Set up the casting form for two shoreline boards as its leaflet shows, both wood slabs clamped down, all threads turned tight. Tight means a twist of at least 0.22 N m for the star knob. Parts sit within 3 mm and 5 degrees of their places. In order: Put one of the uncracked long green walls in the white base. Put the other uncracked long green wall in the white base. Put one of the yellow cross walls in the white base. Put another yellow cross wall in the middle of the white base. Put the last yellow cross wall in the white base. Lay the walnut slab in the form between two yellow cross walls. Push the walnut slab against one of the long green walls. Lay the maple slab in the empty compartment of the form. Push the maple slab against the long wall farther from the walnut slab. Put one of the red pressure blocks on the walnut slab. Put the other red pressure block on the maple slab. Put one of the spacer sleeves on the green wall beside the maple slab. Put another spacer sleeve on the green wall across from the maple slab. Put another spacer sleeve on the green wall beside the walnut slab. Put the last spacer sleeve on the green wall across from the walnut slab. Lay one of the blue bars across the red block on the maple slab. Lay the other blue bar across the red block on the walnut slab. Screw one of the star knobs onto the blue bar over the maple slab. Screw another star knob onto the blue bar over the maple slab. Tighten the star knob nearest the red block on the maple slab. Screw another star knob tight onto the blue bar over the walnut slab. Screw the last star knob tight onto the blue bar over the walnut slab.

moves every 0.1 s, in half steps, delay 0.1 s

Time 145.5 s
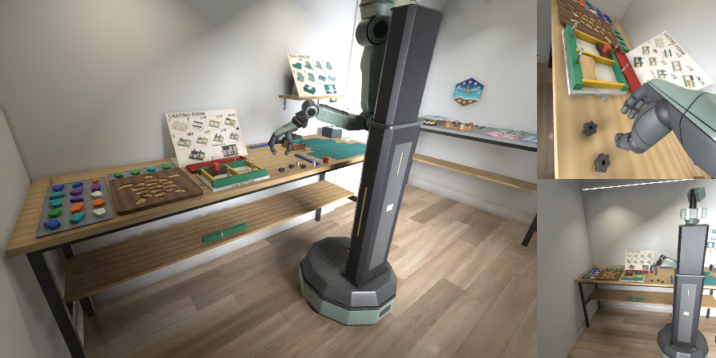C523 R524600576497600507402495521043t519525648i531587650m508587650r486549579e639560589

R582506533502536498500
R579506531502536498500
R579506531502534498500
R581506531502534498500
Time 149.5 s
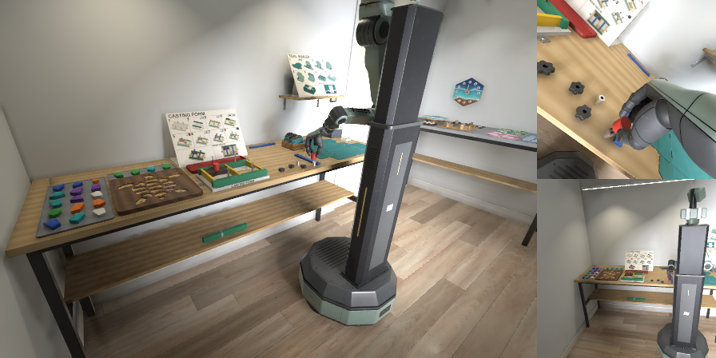C523 R563606587504599510432496574022t519535648i531575650m508576649r486550571e658552608

R413492450500464500500
R412492448498464502500r500501498
R410494448498464502500
R410494448498464502500
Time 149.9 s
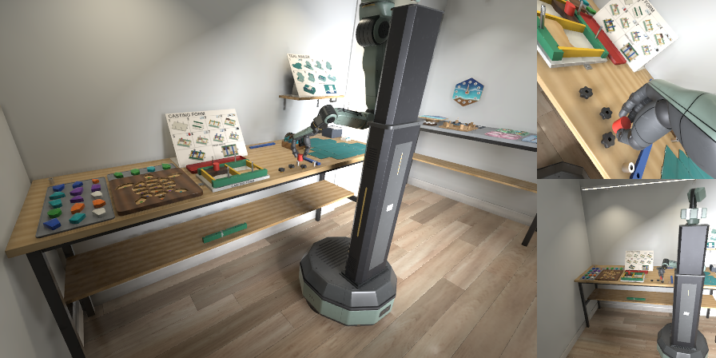C523 R546604577502599510417496555022t519535648i531575650m508576649r486551568e649557601

R410494448498464502500
R412494448498464500500
R412494448498464500500
R411494450498464502500
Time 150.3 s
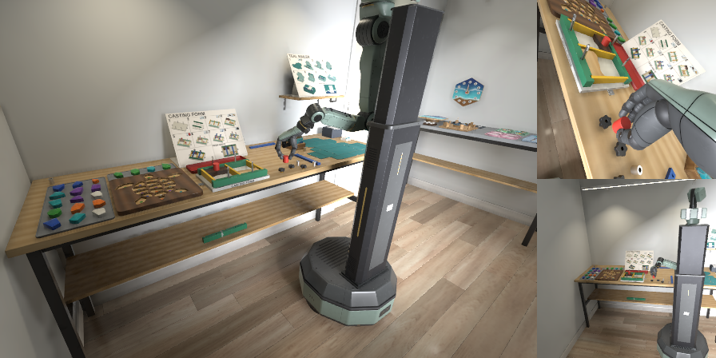C523 R523602564499599510404496527022t519535648i531575650m508576649r486551568e631561590

R411494450498464502500
R412492448498464502500
R412494448498464500500
R410494448498464500500
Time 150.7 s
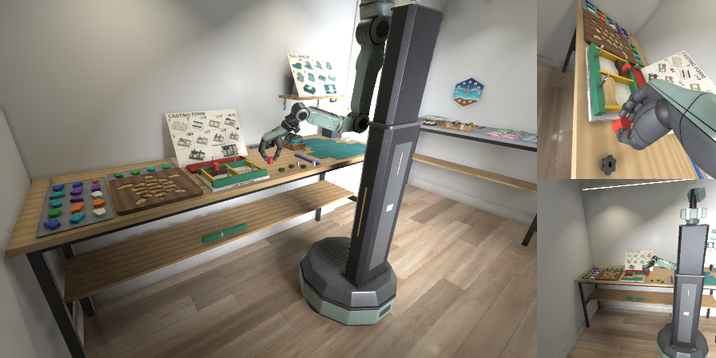C523 R506601554496599510400496502022t519535648i531575650m508576649r486551568e619561584

R410496448498464502500
R417500451498466502500
R438508463498474500500
R461512477498484500500
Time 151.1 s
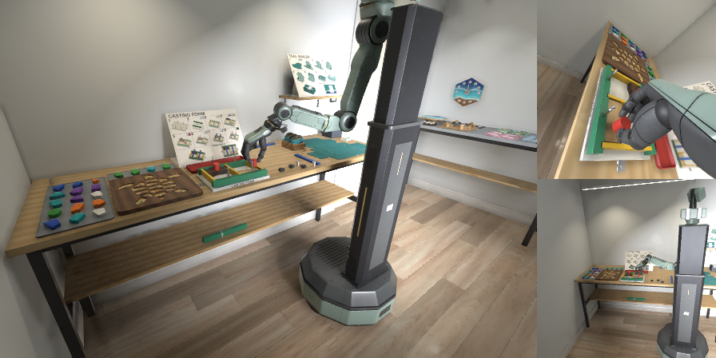C523 R486600543494599508403496476022t519535648i531575650m508576649r486551568e601559578

R482510489498492500500
R495506495498496500500
hold
Rt502513497r500501500
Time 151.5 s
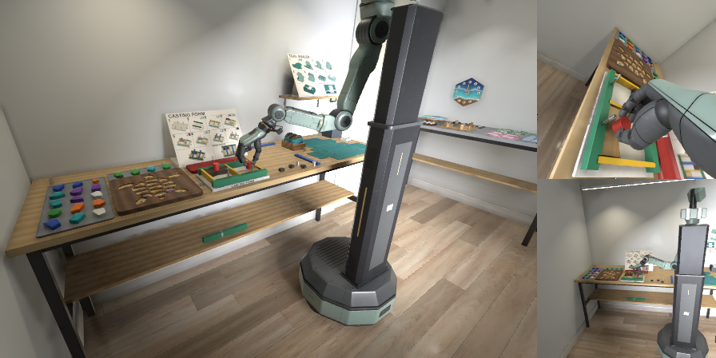C523 R483602541493600507405496470022t519535648i531575650m508576649r486551568e595557576

R500500500
hold
R500500500
hold
R500502500
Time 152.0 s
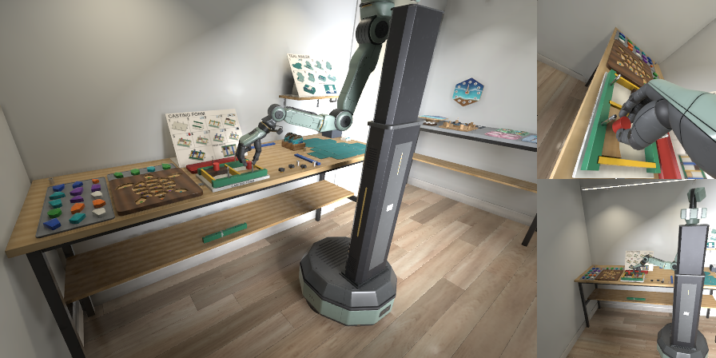C523 R482602541493600507405496470022t519535648i531575650m508576649r486552568e595557576

R500510500498500500500
R498516500496500499500
R500518502496500499500
R500512502
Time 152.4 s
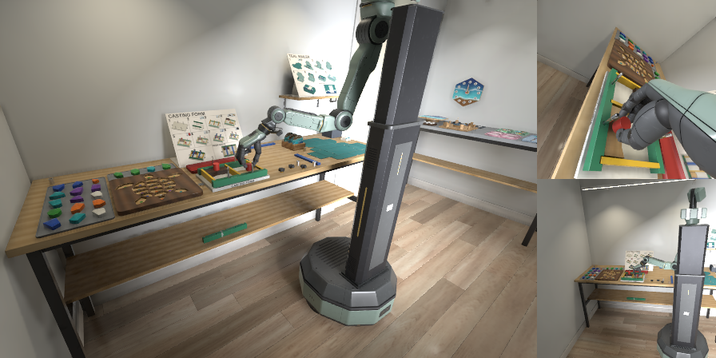C523 R482605540494600505405496470022t519535648i531575650m508576649r486552568e595557577

hold
R500500500
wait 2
Rt501507498i499496499m500497499
R500498500t499500500i500499500m500499500
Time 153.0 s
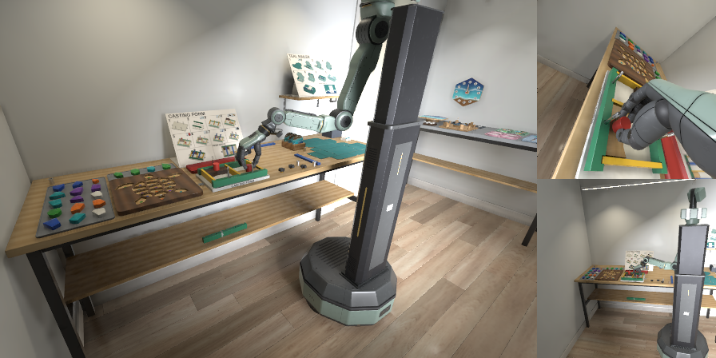C523 R482606541494600505405495470022t519534648i531575650m508576649r486552568e595558577

Rt500499500i500501500m500501500
hold
Rt501500500i500501500m500502500
Rt500499500i500502500
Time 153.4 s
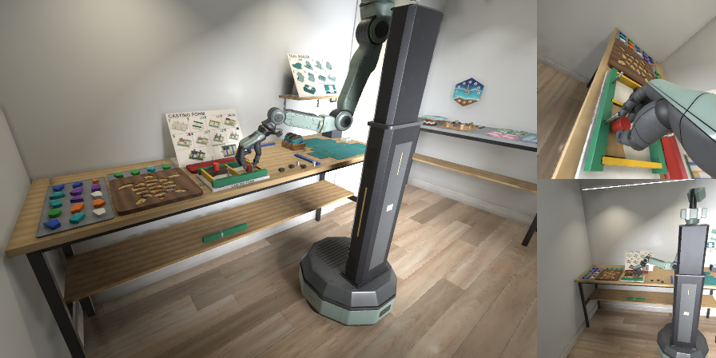C523 R482606541494600505405495470025t519532649i532577650m508577649r486552568e595558577

Rt500495500i500506500m500506500r500500501
R500498500t500495500i499507500r500498505
Rt500497500r500499506
R500496500r500499506
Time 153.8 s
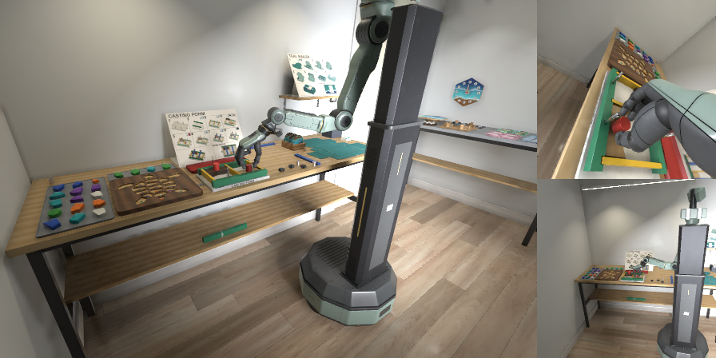C523 R482606540494600505405495470035t519528649i531583650m508583649r486551571e595558577

R505480503r500499506
R514460508500504500500r500498505
R541452521500514500500i500499500r500498504
R568458536498522498500
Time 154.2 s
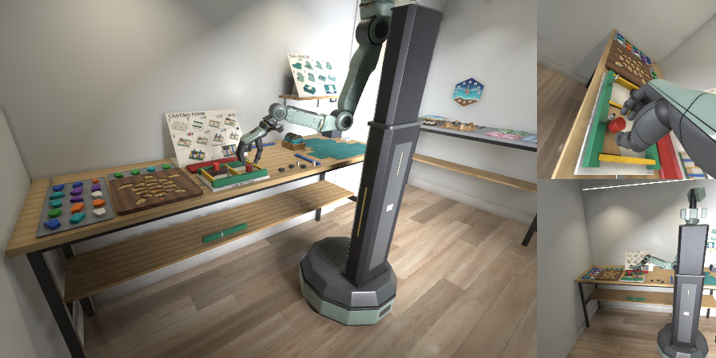C523 R485600542494600505404495473036t519528649i531584650m508583650r486549578e596558577

R586480544498526498500
R593500549500528498500r500500501
R595512551500530498500
R594516551500530500500
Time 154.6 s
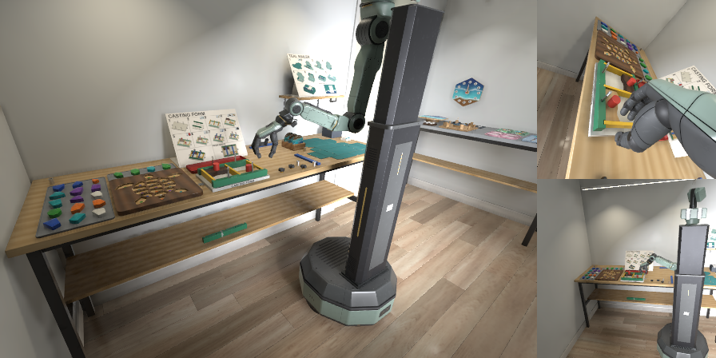C523 R506596553495600504400495496036t519528649i531583650m508583650r486548580e618561584

R595516551500530500500
R595516551498530498500
R597516550498530498500
R595516551500530498500
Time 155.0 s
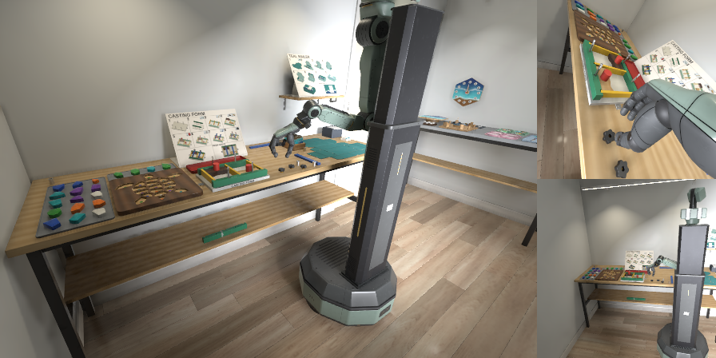C523 R525599563495600503402495517036t519528649i531583650m508583650r486548580e634561590

R595516551500530498500
R595516551500530500500
R595516551500530500500
R595516549500530500500
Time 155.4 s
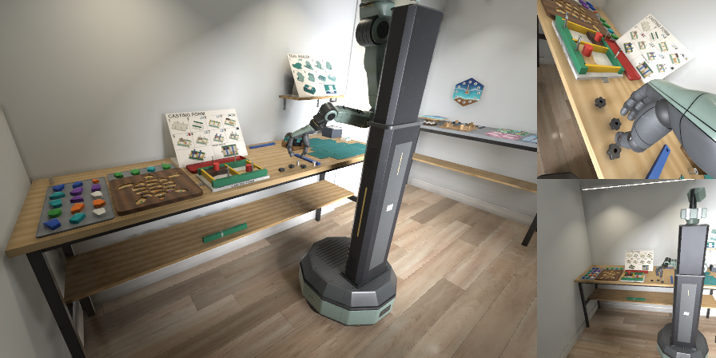C523 R546602574496600503408495539036t519528649i531583650m508583650r486548580e654555600

R593520549500528498500
R587520548498526498500
R566522534500520500500
R541522521500514500500
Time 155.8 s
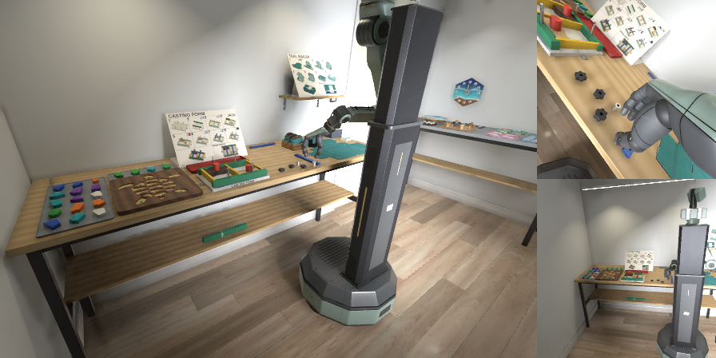C523 R566606585496600502418495558036t519528649i531583650m508583650r486548580e669546612

R518516511
R507508503502502498500
hold
hold
